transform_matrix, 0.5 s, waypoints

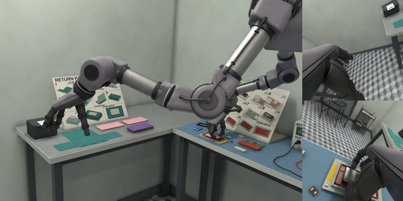R 253 -378 16, -10 5 -99, 62 78 -2, 17, tips 15 24 109, 23 66 110, 5 45 65, -12 42 58, -28 39 53. L 592 425 266, 0 0 -100, -100 0 0, 96, tips 15 12 123, 26 -105 124, 5 -106 125, -16 -106 122, -40 -102 103. Base. Camera 45 1195 607, 34 -91 -25, -93 -36 4
right matrix: -0.775 0.625 -0.096 0.253 0.623 0.781 0.048 -0.378 0.105 -0.022 -0.994 0.016; gripper: 0.017; thumb: 0.015 0.024 0.109; index: 0.023 0.066 0.110; middle: 0.005 0.045 0.065; ring: -0.012 0.042 0.058; little: -0.028 0.039 0.053
left matrix: 0.001 -1.000 0.000 0.592 -1.000 -0.001 0.001 0.425 -0.001 0.000 -1.000 0.266; gripper: 0.096; thumb: 0.015 0.012 0.123; index: 0.026 -0.105 0.124; middle: 0.005 -0.106 0.125; ring: -0.016 -0.106 0.122; little: -0.040 -0.102 0.103
base: 0.000 0.000 0.000

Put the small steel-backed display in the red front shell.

right matrix: -0.774 0.625 -0.097 0.253 0.624 0.780 0.046 -0.378 0.105 -0.025 -0.994 0.013; gripper: 0.016; thumb: 0.014 0.023 0.109; ring: -0.011 0.041 0.058; little: -0.027 0.039 0.053
left matrix: 0.001 -1.000 0.001 0.592 -1.000 -0.001 0.001 0.425 -0.001 -0.001 -1.000 0.266
